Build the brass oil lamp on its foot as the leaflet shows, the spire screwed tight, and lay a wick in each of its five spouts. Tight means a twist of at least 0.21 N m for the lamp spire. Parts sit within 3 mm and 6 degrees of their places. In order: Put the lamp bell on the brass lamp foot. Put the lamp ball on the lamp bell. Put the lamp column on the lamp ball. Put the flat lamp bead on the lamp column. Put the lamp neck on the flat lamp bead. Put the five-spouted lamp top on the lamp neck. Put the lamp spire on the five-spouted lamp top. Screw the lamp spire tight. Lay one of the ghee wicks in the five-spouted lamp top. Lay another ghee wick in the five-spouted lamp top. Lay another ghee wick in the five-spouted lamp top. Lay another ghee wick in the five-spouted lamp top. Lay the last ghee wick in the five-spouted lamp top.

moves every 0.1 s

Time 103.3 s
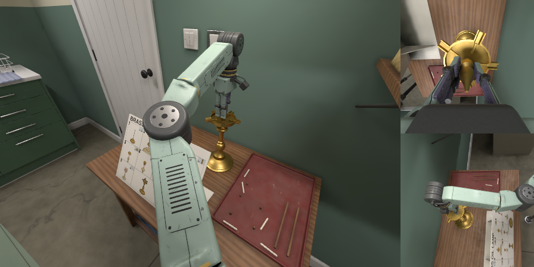C536 R521579394500600500570500572028e480549320

R500500500500557500500
R500500500500559500500
R500500500500558500500
R500500500500554500500
R500500500500535500500
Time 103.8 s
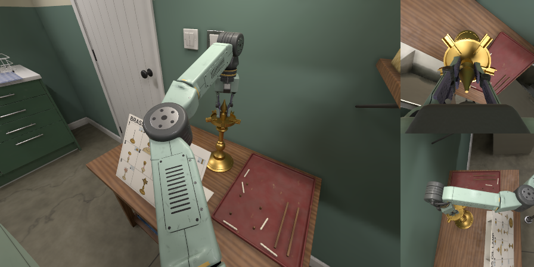C536 R521579394500600500598500480028e480551321

R499500500500515500500
hold
hold
R500500500500499500514
R500500500500500500510
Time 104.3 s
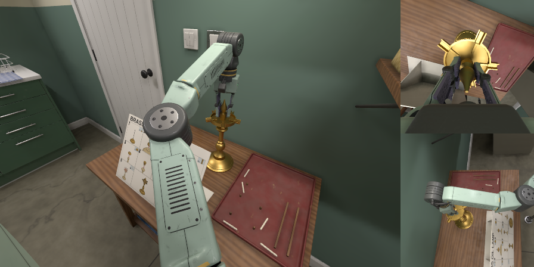C536 R521579394500600500594500467030e480551321

R500500500500500500500
hold
R500500500500496500500
R500500500500477500500
R500500500500456500500
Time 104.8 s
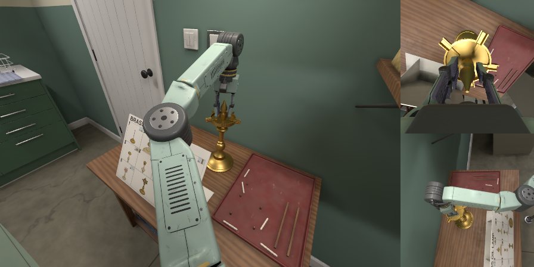C536 R521579394500600500598500479038e480550321

R500499500500445500500
R500499500500442500500
R500500500500442500500
R500501500500442500500
R500500500500442500500e500501500
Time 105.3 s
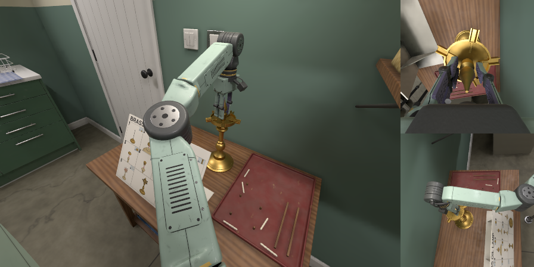C536 R521579394500600500568500573038e480549320

R500499500500443500500
R500500500500443500500
R500500500500442500500
R500500500500443500500
R500500500500442500500
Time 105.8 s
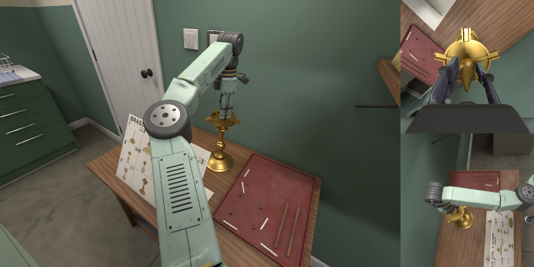C536 R521579394500600499473501596038e480549320

R500500500500442500500
R500500500500442500500
R500500500500443500500
R500500500500443500500
R500500500500443500500
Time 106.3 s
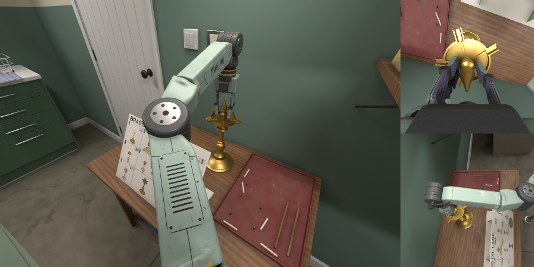C536 R521579395500600500403500526038e480547319

R500500500500442500500
R500500500500442501500
R500500500500442501500
R500500500500442500500
R500500500501442500500
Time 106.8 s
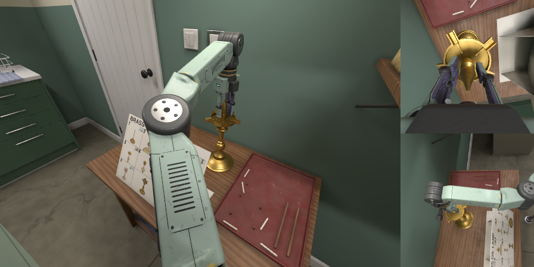C536 R521579395500600500429500429038e480545319

R500499500501443500500
R500500500500443500500
R499500500500443500500
R500500500500446500500
R500499500500466500500
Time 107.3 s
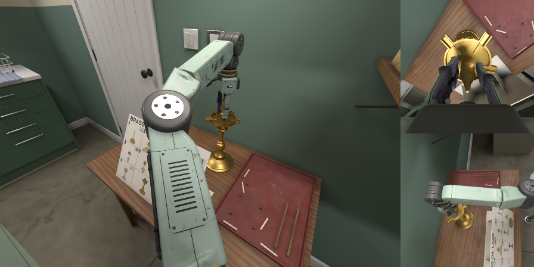C536 R521579394499600500513500401038e481542317

R500500500500486499500
hold
R500501500500500500462
hold
hold
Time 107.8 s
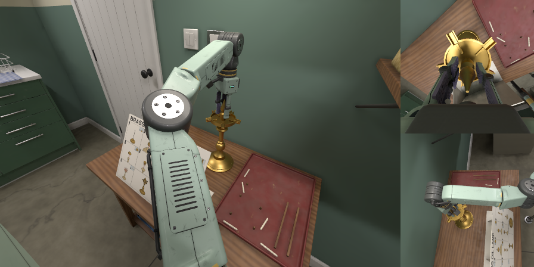C536 R521579394500600500534500406034e481542317

hold
hold
hold
R499500501500504500500
R499500501500522500500
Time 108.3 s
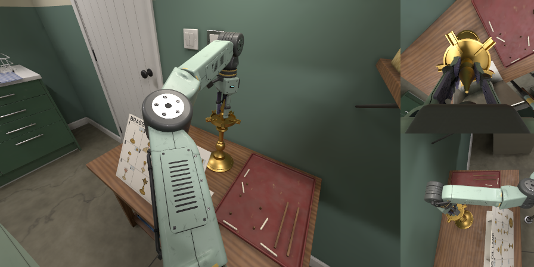C536 R521579394500600500532500405028e481542317

R499500501500542500500
R500500501500553500500
R500500501500556500500
R500500501500556500500
R500500501500556500500
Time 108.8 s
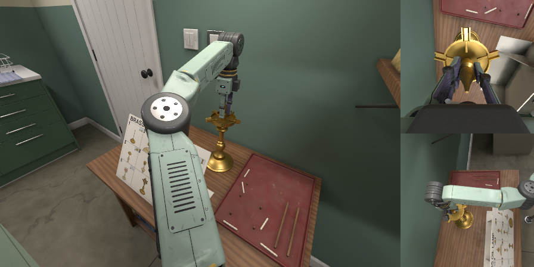C536 R521579394500600500447500415028e480544318

R500500501500556500500
R500500501500556500500
R500500501500556500500
R500500501500556500500
R500500501500557500500
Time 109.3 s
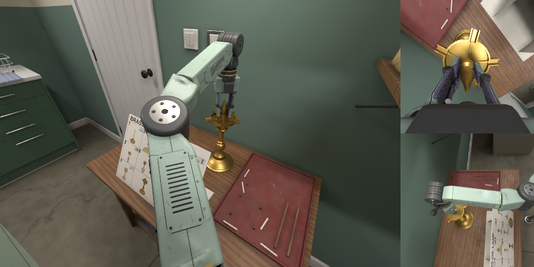C536 R521579394500600500401500488028e480546319

R501500501500557500500
R501500501500557500500
R501500501500557500500
R501499501500557500500
R501499501500556500500
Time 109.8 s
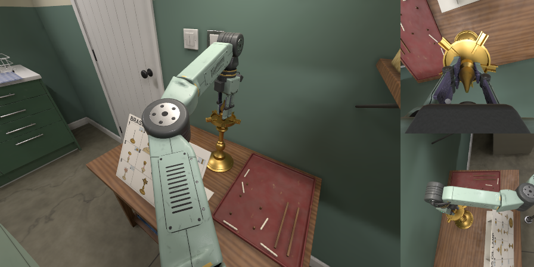C536 R521579394499600500445500583028e480548320

R501499500500557500500
R501499500500557499500
R500499500499557500500
R500499500499557500500
R500499500499556500500
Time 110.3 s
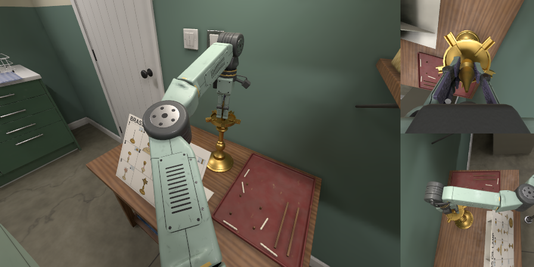C536 R521579394499600500532500595028e480549320

R500499500500554500500
R500499500500542500500
R500500501500529500500
R500500501500517500500
R500500501501511500500
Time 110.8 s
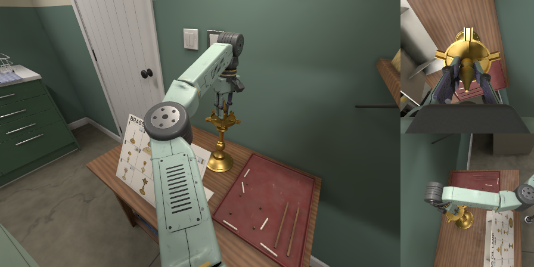C536 R521579394500600499587501550028e480550321

R500500500500506500500
hold
hold
R500500500500512500500
R500500500500524500500
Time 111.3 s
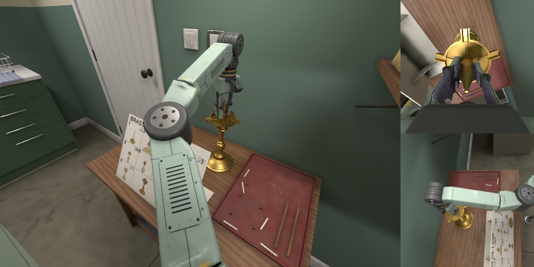C536 R521579395500600500592500539028e480550321

R500500500500529500500
R500500500500529500500
R500500500500526500500
R500500501500522500500
R500500501501516500500
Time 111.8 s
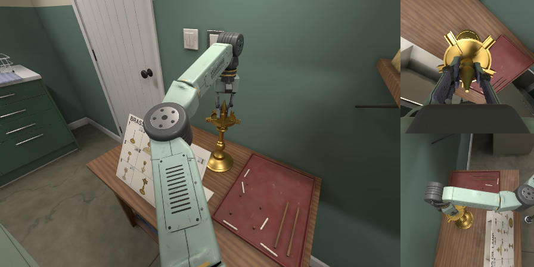C536 R521579394500600499600500493028e480550321

R500500501501510500500
R500500500500506500500
hold
hold
R500500500500501500515
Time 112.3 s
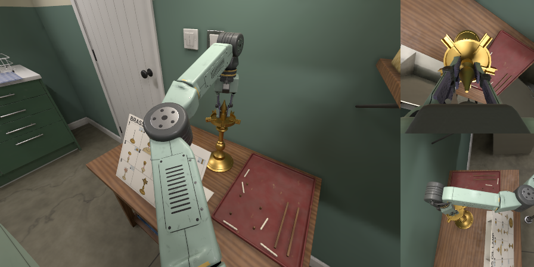C536 R521579395500600500599500485028e480550321

R500500500500501500514
hold
hold
hold
hold
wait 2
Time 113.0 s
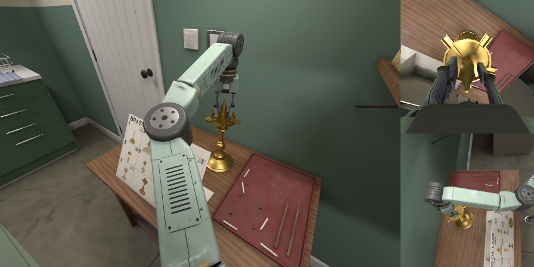C536 R521579395500600500599500484042e480551321

R498496488
R496493474e473492487
R493489461e463489481
R494488453
R498489448499502500500
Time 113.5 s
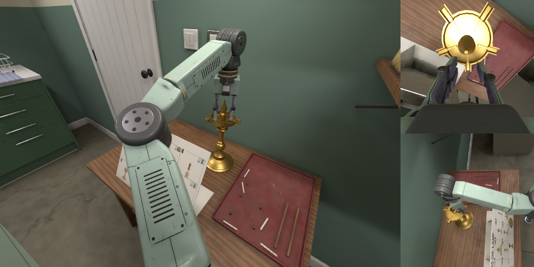C536 R519576380500600501599501484042e467547314

R504492447499505500474
R513496448499508500500
R520500449499511500500
R526505452498513500500
R529509455498514500500
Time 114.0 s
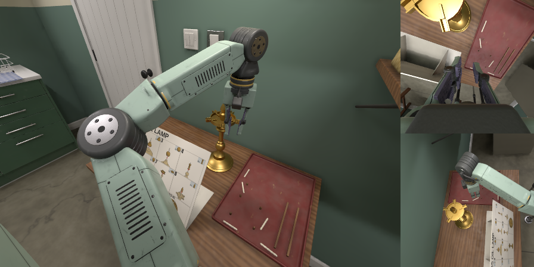C536 R527574354499600501595501469020e457547308

R531515458498515500500
R530521460499514499500e503507505
R528529462499513499500
R524534465499512500500
R523538467499511500500
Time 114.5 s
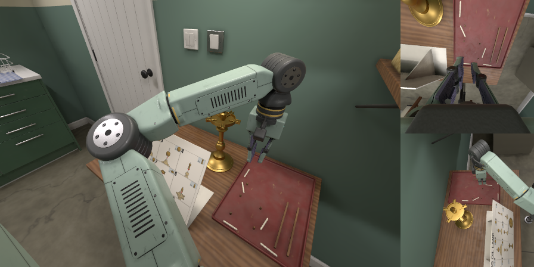C536 R541586334499600501585501447016e458551311

R523540469499510499500
R520541473499509499500
R518544475499509500500
R516547478499508500500
R513548482500506499500
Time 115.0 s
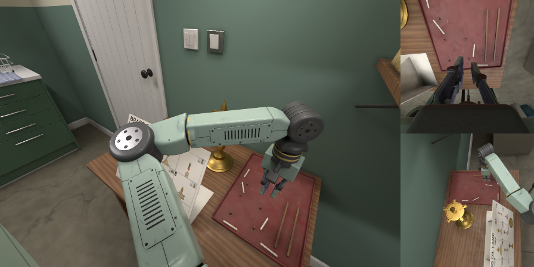C536 R551606321499600500576501435016e462561316

R510552487500504499500
R506551491500503500500
R503545495
R501537498500501499500
R500525499
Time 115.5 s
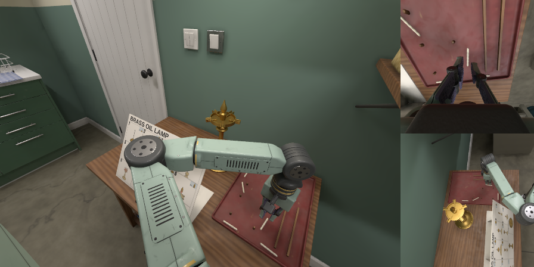C536 R554633316500600500571500430016e464573319

R500514500
R500506500
hold
hold
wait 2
R500508500
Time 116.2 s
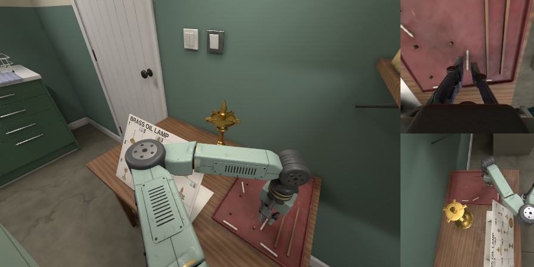C536 R554637316500600500571500430016e464575319

R500515500
R501518500
R500516500
R500512500
R500508500
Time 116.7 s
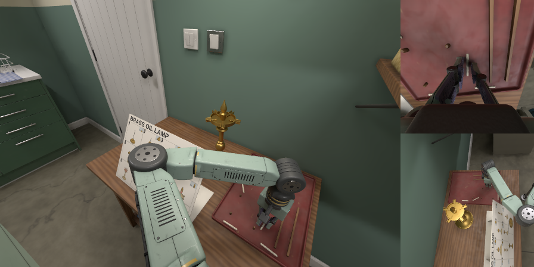C536 R554645316500600500571500430016e464579319

hold
hold
R500502500500500500492
R500502500500500500492
R500502500500500500492
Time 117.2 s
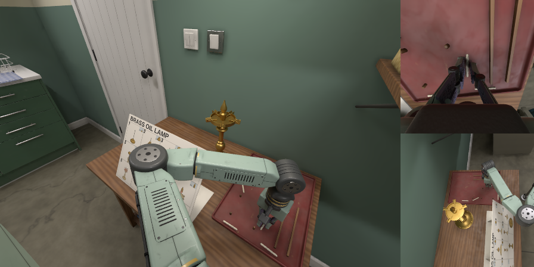C536 R555646316500600500571500430008e464579320

R500501501500500500488
hold
hold
hold
hold
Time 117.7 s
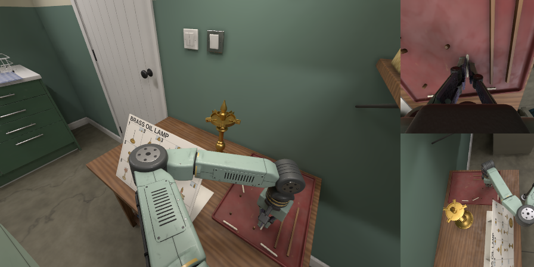C536 R555646316500600500571500430005e464579319

hold
hold
R499487500
R497472502500499500500
R492457506500497500500
R486452511500494501500
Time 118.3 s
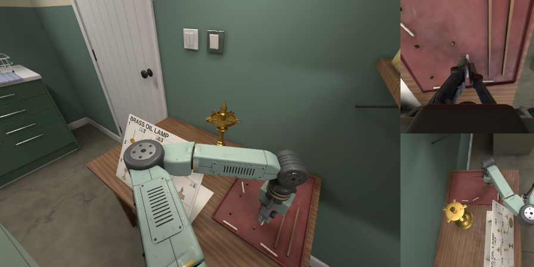C536 R553635317500600500573500431005e462573318

R480451516500492501500
R474452520499490500500
R471456522499490500500
R471456525500489500500
R473458526500489501500
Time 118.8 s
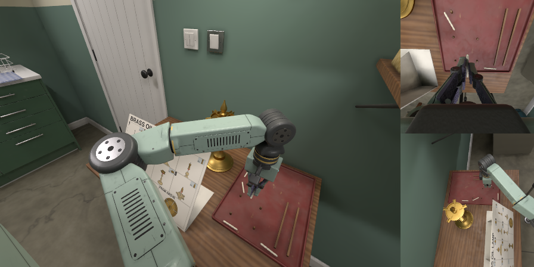C536 R540611327500600500583500445005e452562310

R474458529500489501500
R476460533500489501500e494467484
R477461537500488500500e499464485
R480464539500488500500
R482466543500488500500
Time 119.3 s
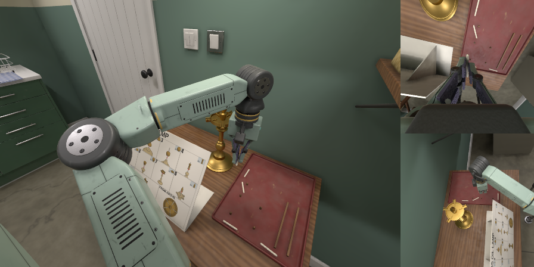C536 R528590345500600499593500463005e450549304

R484468547501488501500
R486471548501488501500
R487473548501489500500
R488476548501490500500
R491488546501492501500
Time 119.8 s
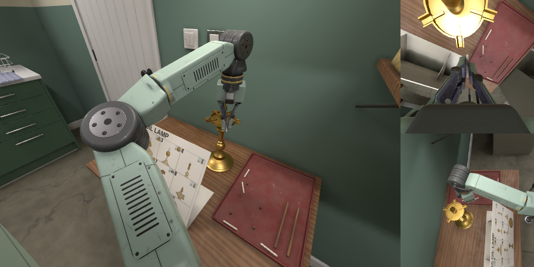C536 R520575369501600499598499482005e461543308

R496502540501494501500
R500510527
R501510516
R501506506
hold
